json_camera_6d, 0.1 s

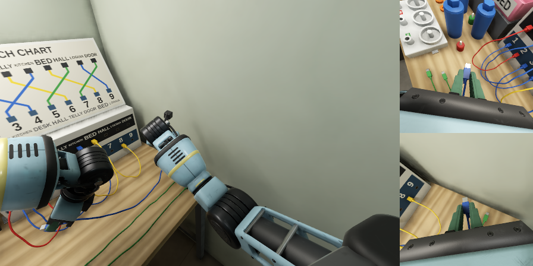R -132 46 706, -1 24 97, 100 0 1, 15. L -372 229 432, -64 73 25, -29 -52 80, 15. Base. Head -22 34. Camera 603, 0 -83 -56
{"right": {"position": [-0.132, 0.046, 0.706], "rotation": [-0.004, -0.970, 0.241, 1.000, -0.001, 0.014], "gripper": 0.015}, "left": {"position": [-0.372, 0.229, 0.432], "rotation": [-0.716, -0.439, -0.542, -0.287, -0.522, 0.803], "gripper": 0.015}, "base": [0.000, 0.000, 0.000], "head": [-0.380, 0.592]}

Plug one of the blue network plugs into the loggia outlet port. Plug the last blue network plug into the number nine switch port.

{"right": {"position": [-0.155, 0.024, 0.718], "rotation": [-0.082, -0.970, 0.229, 0.992, -0.057, 0.112], "gripper": 0.000}, "left": {"position": [-0.388, 0.202, 0.451], "rotation": [-0.732, -0.488, -0.476, -0.177, -0.537, 0.824], "gripper": 0.000}, "base": [0.000, 0.000, 0.000], "head": [-0.380, 0.592]}
